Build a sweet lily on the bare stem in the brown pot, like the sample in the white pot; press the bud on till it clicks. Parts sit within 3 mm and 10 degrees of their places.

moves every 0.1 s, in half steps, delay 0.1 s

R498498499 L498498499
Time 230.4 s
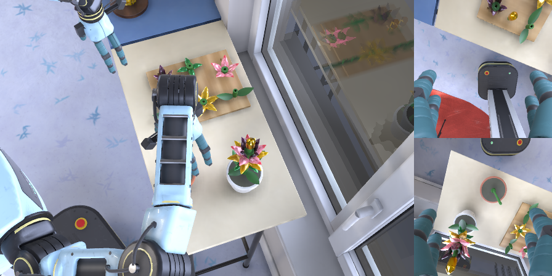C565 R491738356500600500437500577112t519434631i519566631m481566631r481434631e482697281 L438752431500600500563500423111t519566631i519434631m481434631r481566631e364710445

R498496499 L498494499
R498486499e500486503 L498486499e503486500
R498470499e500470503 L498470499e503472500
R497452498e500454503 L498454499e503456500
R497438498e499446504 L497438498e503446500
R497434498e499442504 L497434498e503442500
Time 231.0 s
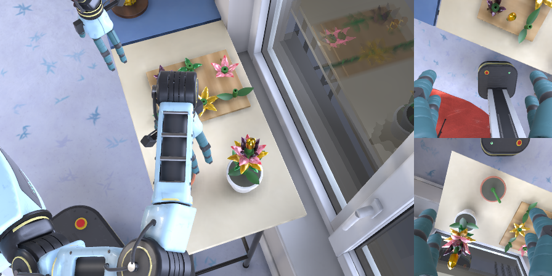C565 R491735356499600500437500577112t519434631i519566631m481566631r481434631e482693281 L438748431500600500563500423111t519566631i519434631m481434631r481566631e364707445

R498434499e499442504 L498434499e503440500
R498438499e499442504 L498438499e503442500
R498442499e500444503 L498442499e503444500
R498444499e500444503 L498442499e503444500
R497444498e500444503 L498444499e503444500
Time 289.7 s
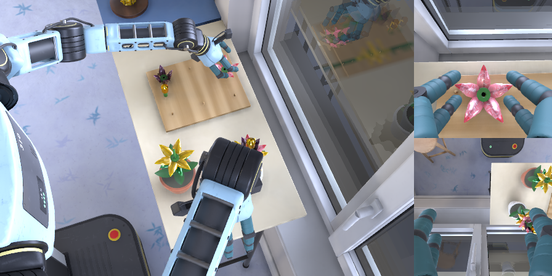C565 R512704306500600500469500595112t519434631i519566631m481566631r481434631e476662239 L520803453555582516528500404054t519536631i519465631m481464631r481535631e417742428

hold
hold
hold
L498498499
hold
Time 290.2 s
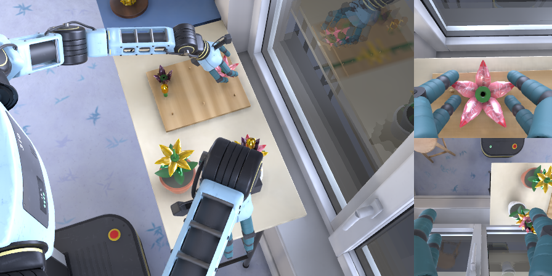C565 R512704306500600500469500595112t519434631i519566631m481566631r481434631e476662239 L520807453554582516528500404059t519538631i519462631m481462631r481538631e417743427

hold
hold
hold
L499496498
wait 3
Lm500508500r500492500
L498498499m500508501r500492501
Lm500512499r500488499
Lm500512498r500488498
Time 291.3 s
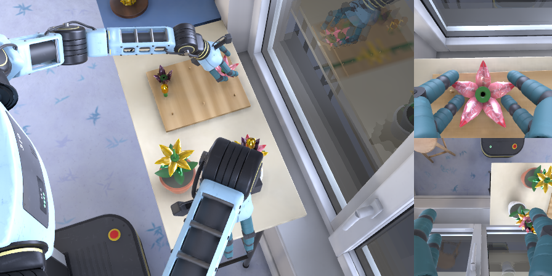C565 R512704306500600500469500595112t519434631i519566631m481566631r481434631e476662239 L520807453554582516528500404059t519538631i519462631m481468632r481531632e417743427

Lm500512498r500488498
Lm500512497r500488497
Lm500512497r500488497
hold
hold
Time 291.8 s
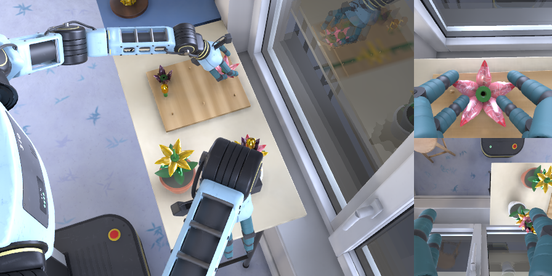C565 R512704306500600500469500595112t519434631i519566631m481566631r481434631e476662239 L520806453554582516528500404059t519538631i519462631m481474631r481526631e417743427

L498480499e498502499
L499458498
L495426495501504498500
L493398486501512498500
L485382471500522500500
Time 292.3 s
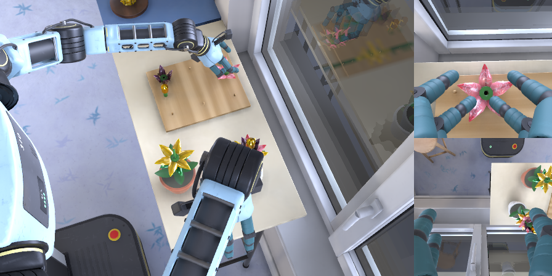C565 R512704306499600500469500595112t519434631i519566631m481566631r481434631e476662239 L520799453555582516527500404059t519538631i519462631m481484628r481516628e416743428

L485410471500520500500
L489446479
hold
hold
hold
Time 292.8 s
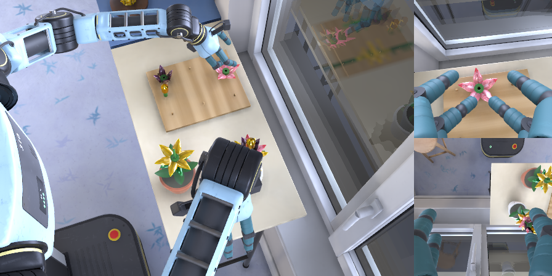C565 R512704306500600500469500595112t519434631i519566631m481566631r481434631e476662239 L519786449556582511518501402059t519538631i519462631m481485628r481515628e411739433

hold
L499506502500496500500t500497500i500503500m500491502r500509502
L503516505500490500500t500502500i500498500m500475503r500525503
L506526508500484500500t500503500
L510530509500480500500i500497500
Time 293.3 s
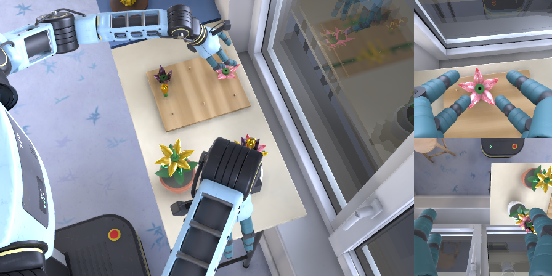C565 R512704306500600500469500595112t519434631i519566631m481566631r481434631e476662239 L519787450556582512521500402059t519538631i519462631m481471631r481529631e412739433

L510530509500480500500
L508526508500482500500
L503518505
hold
hold
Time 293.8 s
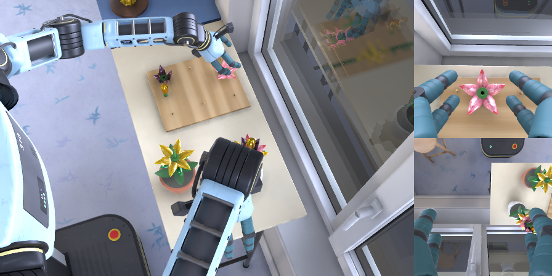C565 R512704306500600500469500595112t519434631i519566631m481566631r481434631e476662239 L521793452554582518532500405063t519540631i519460631m481460631r481540631e415741430

hold
hold
L500518500501498498500
L500536500
L500556500
L500564500501498498500
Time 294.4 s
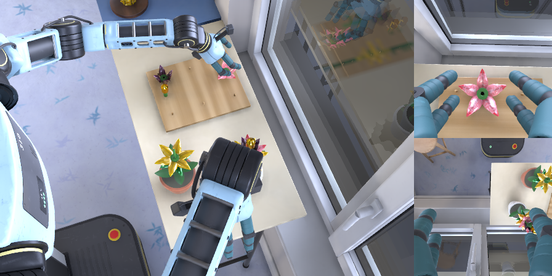C565 R512704306500600500469500595112t519434631i519566631m481566631r481434631e476662239 L521796452554582519533500405063t519540631i519460631m481460631r481540631e416742429

L500560500
L498550499
hold
L496514499
hold
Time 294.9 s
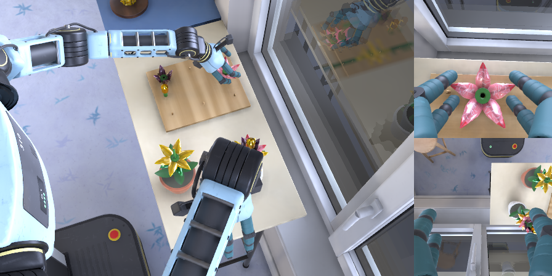C565 R512704306500600500469500595112t519434631i519566631m481566631r481434631e476662239 L521807452555582519533500406063t519540631i519460631m481460631r481540631e418744426

hold
hold
Lm500509500r500491500
Lm500508501r500491501
Lm500512499r500488499
Lm500512499r500488499
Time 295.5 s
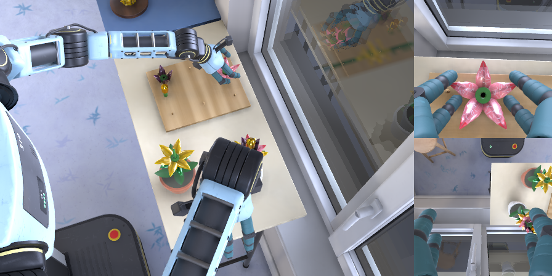C565 R512704306500600500469500595112t519434631i519566631m481566631r481434631e476662239 L521807452555582519533500406063t519540631i519460631m481466631r481534632e418744426

Lm500512498r500488498
Lm500511498r500489498
Lm500512497r500488497
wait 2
L498480499
L499458498
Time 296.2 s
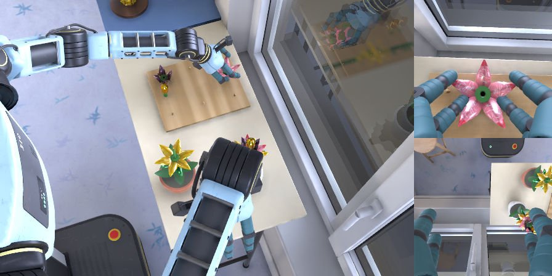C565 R512704306500600500469500595112t519434631i519566631m481566631r481434631e476662239 L521807452555582519533500406063t519540631i519460631m481473631r481527631e418744426

L498424493500504500500
L493398486500512500500
L485380469500524500500e470476538
L478374451500534500500e463474538
L468384426499544502500
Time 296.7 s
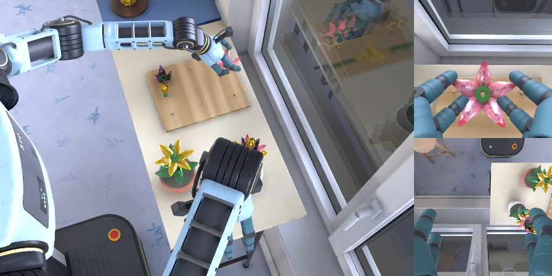C565 R512704306499600500469500595112t519434631i519566631m481566631r481434631e476662239 L521793450556581517529500404063t519540631i519460631m481473631r481527631e414741431

L460398407499550502500
L454416391499552502500
L450428382499554502500
L448436375498554501500
L446440372498554501500
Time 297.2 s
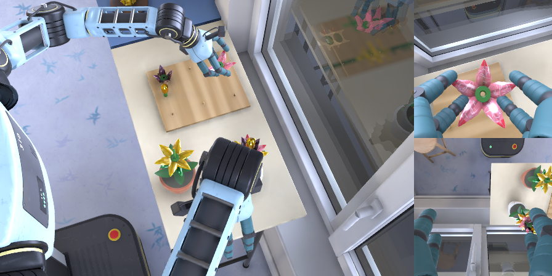C565 R512704306499600500469500595112t519434631i519566631m481566631r481434631e476662239 L514773432558582500498501400063t519540631i519460631m481473631r481527631e405736437

L446440372498554501500
L446440372498554501500
L448440373498554501500
L448442373498554501500
L446442372498554501500
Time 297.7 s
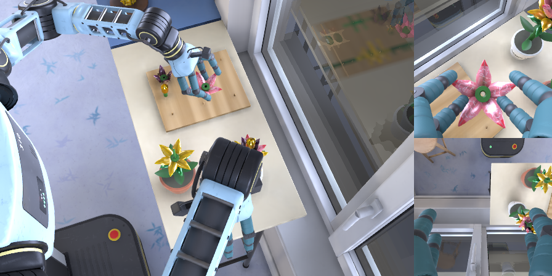C565 R512704306499600500469500595112t519434631i519566631m481566631r481434631e476662240 L504762407554582479463501407063t519540631i519460631m481473631r481527631e402733440

L446442372498554499500e532504490
L447444371500554500500e541508484
L447450371499552502500
L447464371499546502500
L448482375498536501500
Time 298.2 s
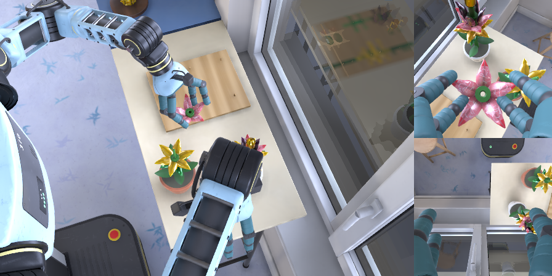C565 R512704306500600500469500595112t519434631i519566631m481566631r481434631e476662240 L494751382543582462433501425063t519540631i519460631m481473631r481527631e408734438

L455502395498524499500
L464514423498514499500
L477516453
hold
hold
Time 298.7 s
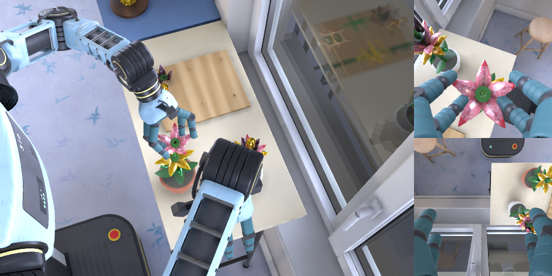C565 R512704306500600500469500595112t519434631i519566631m481566631r481434631e476662240 L486750363536582455422500437063t519540631i519460631m481473631r481527631e414737434

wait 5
L498500499
hold
hold
L496502501
L495504503
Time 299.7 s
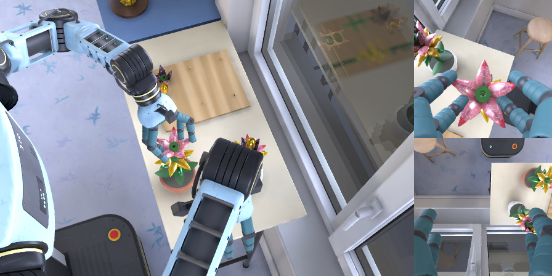C565 R512704306500600500469500595112t519434631i519566631m481566631r481434631e476662240 L485751362536582455422500438063t519540631i519460631m481473631r481527631e414737434

L495506503
L495508503
L495510503
L496510501
L498510499
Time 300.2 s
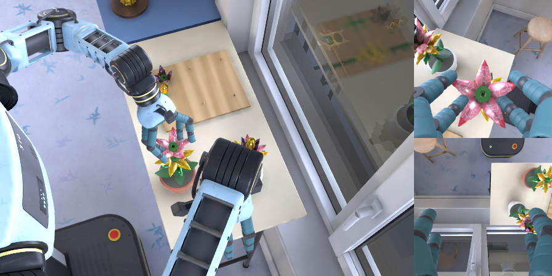C565 R512704306500600500469500595112t519434631i519566631m481566631r481434631e476662240 L485753362536582455422500438063t519540631i519460631m481473631r481527631e412737434

L498510499
hold
hold
hold
hold
L498514499
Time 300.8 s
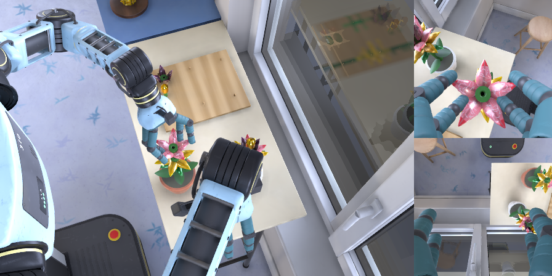C565 R512704306500600500469500595112t519434631i519566631m481566631r481434631e476662240 L485755362536582455422500438063t519540631i519460631m481473631r481527631e412738434

L498530499
L496544499500502500500
L496548499
L496542501
L498534501
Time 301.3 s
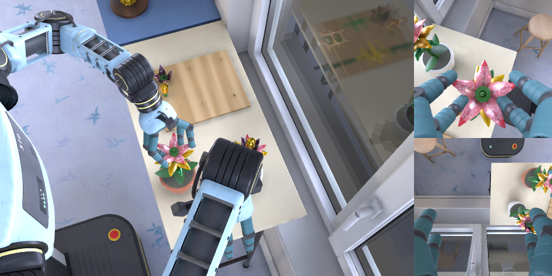C565 R512704306500600500469500595112t519434631i519566631m481566631r481434631e476662240 L485761362535582454421500438063t519540631i519460631m481473631r481527631e409739434

hold
L498510499
hold
hold
hold
